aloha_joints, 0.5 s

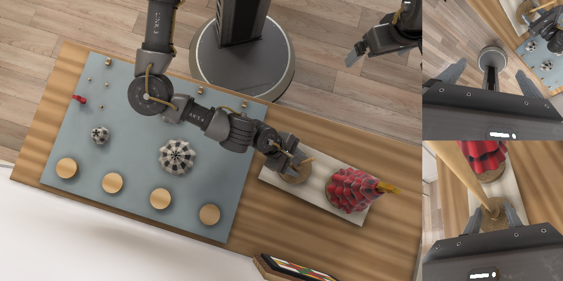R joints 63 27 -81 89 -36 -21 -103, 630 -47 79, 44 55 -71, 78 -63 0, 48. L joints 154 4 -138 112 -30 47 -166, 446 100 409, 0 0 -100, 0 -100 0, 110. Torso joints 812. Base. Camera 667 -325 1182, -15 4 -99, 23 97 0
[2.682, 0.077, -2.417, 1.946, -0.527, 0.813, -2.890, 1.00, 1.100, 0.480, -1.410, 1.545, -0.634, -0.368, -1.794, 0.44, 0.812, 0.000, 0.000, 0.000]

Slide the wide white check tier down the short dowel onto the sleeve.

[2.683, 0.077, -2.417, 1.943, -0.528, 0.817, -2.892, 1.00, 1.127, 0.694, -1.413, 1.796, -0.669, -0.366, -1.718, 0.44, 0.810, 0.000, 0.000, 0.000]
